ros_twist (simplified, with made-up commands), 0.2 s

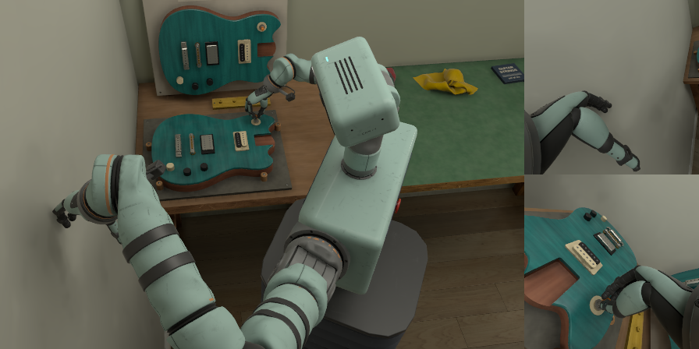R 406 -470 75, 0 -1 -100, 86 52 0, 0, tips 13 32 104, 19 45 104, 4 46 106. L 346 343 544, 0 0 -100, -100 0 0, 81, tips 13 10 103, 18 -89 104, 4 -90 105. Base. Camera -67 665 1223, 24 -60 -76, -92 -39 2

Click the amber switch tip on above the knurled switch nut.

right_twist: {linear: {x: 0.001, y: -0.001, z: 0.013}, angular: {x: 0.00, y: 0.00, z: 0.00}}
right_gripper: {position: 0.000}
right_thumb: {thumb_x: -0.005, thumb_y: -0.069, thumb_z: 0.025}
right_index: {index_x: 0.003, index_y: 0.041, index_z: 0.018}
right_middle: {middle_x: 0.001, middle_y: 0.026, middle_z: 0.010}
left_twist: {linear: {x: 0.000, y: 0.000, z: 0.000}, angular: {x: 0.00, y: 0.00, z: 0.00}}
left_gripper: {position: 0.081}
left_thumb: {thumb_x: 0.000, thumb_y: 0.000, thumb_z: 0.000}
left_index: {index_x: 0.000, index_y: 0.000, index_z: 0.000}
left_middle: {middle_x: 0.000, middle_y: 0.000, middle_z: 0.000}
cmd_vel: {linear: {x: 0.000, y: 0.000}, angular: {z: 0.00}}
